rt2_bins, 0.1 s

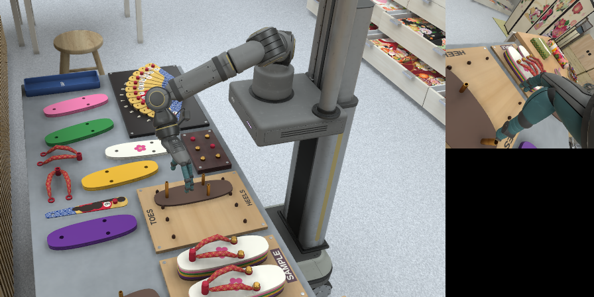R 449 317 109, 1 2 -100, -21 98 1, 81, tips 12 -11 103, 18 89 104, 3 89 105. Base. Camera 708 1329 984, -28 -75 -60, -95 31 5

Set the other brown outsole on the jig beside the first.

0 131 130 126 128 127 131 0 128 128 128 128 128 128 128 128 128 128 128 128
